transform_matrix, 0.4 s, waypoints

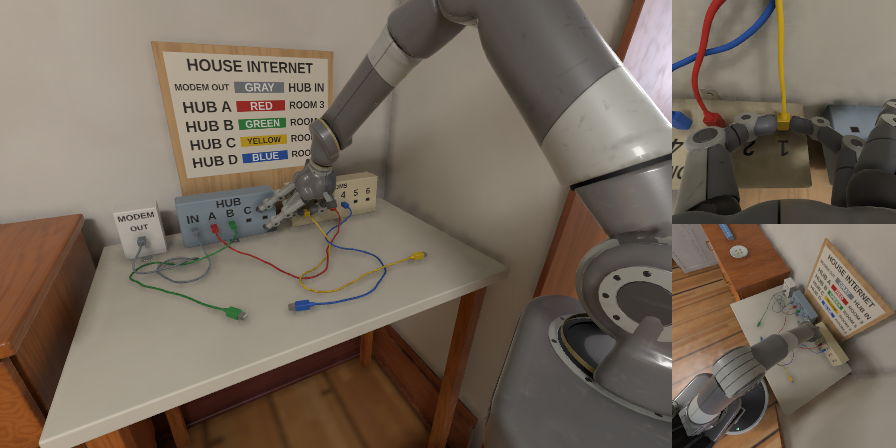R 743 -208 871, 46 -16 -87, 39 92 3, 14, tips 0 -20 157, 30 125 157, 0 17 160, -30 127 155. Base. Camera 164 402 1223, 55 -72 -42, -79 -61 1
matrix: -0.797 0.392 0.460 0.743 0.357 0.920 -0.163 -0.208 -0.487 0.034 -0.873 0.871; gripper: 0.014; thumb: 0.000 -0.020 0.157; index: 0.030 0.125 0.157; middle: 0.000 0.017 0.160; ring: -0.030 0.127 0.155
base: 0.000 0.000 0.000

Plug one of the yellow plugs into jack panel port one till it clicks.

matrix: -0.802 0.360 0.477 0.725 0.328 0.932 -0.151 -0.197 -0.499 0.035 -0.866 0.868; gripper: 0.022; thumb: 0.000 -0.024 0.157; index: 0.030 0.126 0.157; middle: 0.000 0.022 0.160; ring: -0.030 0.125 0.155
